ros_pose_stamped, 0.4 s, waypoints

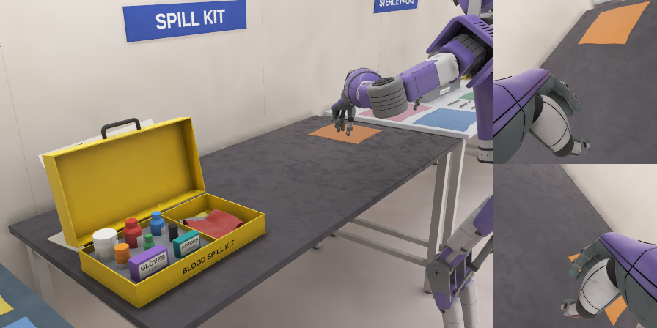R 380 -215 172, 1 1 -100, 83 56 1, 36, tips 15 22 124, 24 72 125, 6 73 125, -10 40 66. L 420 217 167, 0 0 -100, -87 50 0, 42, tips 15 -18 124, 24 -75 125, 7 -75 125, -10 -41 66. Base. Camera -451 1634 649, 65 -67 -35, -73 -69 -4
right_pose: {position: {x: 0.3795, y: -0.2147, z: 0.1724}, orientation: {x: 0.467, y: 0.884, z: 0.004, w: 0.001}}
right_gripper: {position: 0.0358}
right_thumb: {thumb_x: 0.0149, thumb_y: 0.0216, thumb_z: 0.1243}
right_index: {index_x: 0.0236, index_y: 0.0721, index_z: 0.1253}
right_middle: {middle_x: 0.0060, middle_y: 0.0727, middle_z: 0.1250}
right_ring: {ring_x: -0.0099, ring_y: 0.0400, ring_z: 0.0656}
left_pose: {position: {x: 0.4203, y: 0.2173, z: 0.1671}, orientation: {x: 0.502, y: -0.865, z: 0.002, w: 0.000}}
left_gripper: {position: 0.0417}
left_thumb: {thumb_x: 0.0148, thumb_y: -0.0184, thumb_z: 0.1242}
left_index: {index_x: 0.0237, index_y: -0.0751, index_z: 0.1254}
left_middle: {middle_x: 0.0066, middle_y: -0.0751, middle_z: 0.1255}
left_ring: {ring_x: -0.0101, ring_y: -0.0407, ring_z: 0.0660}
base: {forward: 0.0000, left: 0.0000, turn_left: 0.000}

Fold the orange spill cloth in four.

right_pose: {position: {x: 0.3797, y: -0.2145, z: 0.1723}, orientation: {x: 0.467, y: 0.884, z: 0.003, w: 0.001}}
right_gripper: {position: 0.0357}
right_thumb: {thumb_x: 0.0150, thumb_y: 0.0216, thumb_z: 0.1243}
right_index: {index_x: 0.0236, index_y: 0.0727, index_z: 0.1253}
right_ring: {ring_x: -0.0099, ring_y: 0.0399, ring_z: 0.0655}
left_pose: {position: {x: 0.4203, y: 0.2177, z: 0.1671}, orientation: {x: 0.502, y: -0.865, z: 0.002, w: 0.000}}
left_gripper: {position: 0.0415}
left_thumb: {thumb_x: 0.0150, thumb_y: -0.0186, thumb_z: 0.1241}
left_middle: {middle_x: 0.0066, middle_y: -0.0759, middle_z: 0.1248}
left_ring: {ring_x: -0.0101, ring_y: -0.0408, ring_z: 0.0660}
base: {forward: 0.0024, left: -0.0630, turn_left: -0.001}
